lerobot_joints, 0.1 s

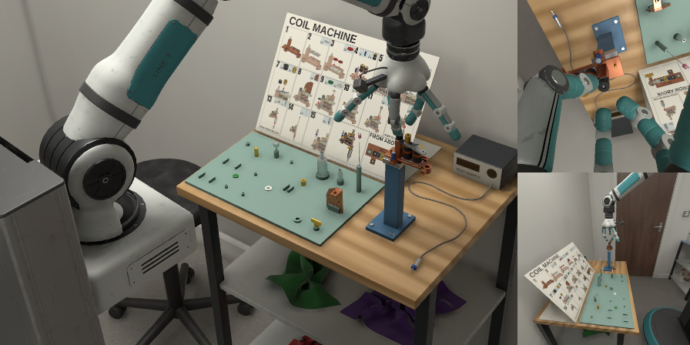R joints 11 40 82 0 58 -35, 672 -121 261, 1 0 -100, 92 40 0, 28, tips 0 -22 147, 113 -37 129, 13 18 146, -13 17 147, -113 -36 129. Torso joints 789. Base. Camera -444 -944 1162, 54 60 -59, 71 -70 -6
{"j1.pos": 11.2, "j2.pos": 39.8, "j3.pos": 82.1, "j4.pos": 0.0, "j5.pos": 57.7, "j6.pos": -34.6, "grip.pos": 18, "thumb_x.pos": 0.0, "thumb_y.pos": -22.4, "thumb_z.pos": 146.5, "index_x.pos": 112.7, "index_y.pos": -36.7, "index_z.pos": 128.9, "middle_x.pos": 12.9, "middle_y.pos": 17.9, "middle_z.pos": 146.3, "ring_x.pos": -13.1, "ring_y.pos": 17.5, "ring_z.pos": 146.7, "little_x.pos": -112.7, "little_y.pos": -36.3, "little_z.pos": 128.9, "t1.pos": 788.6, "forward.pos": 0.0, "left.pos": 0.0, "turn_left.pos": 0.0}

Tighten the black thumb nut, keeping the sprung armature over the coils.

{"j1.pos": 12.5, "j2.pos": 40.0, "j3.pos": 81.9, "j4.pos": -0.1, "j5.pos": 57.7, "j6.pos": -32.1, "grip.pos": 12, "thumb_x.pos": 0.0, "thumb_y.pos": -18.9, "thumb_z.pos": 145.0, "index_x.pos": 111.7, "index_y.pos": -36.2, "index_z.pos": 129.8, "middle_x.pos": 11.5, "middle_y.pos": 15.9, "middle_z.pos": 145.3, "ring_x.pos": -11.1, "ring_y.pos": 15.5, "ring_z.pos": 145.2, "little_x.pos": -112.2, "little_y.pos": -36.3, "little_z.pos": 129.9, "t1.pos": 788.6, "forward.pos": -0.1, "left.pos": 0.0, "turn_left.pos": 0.0}
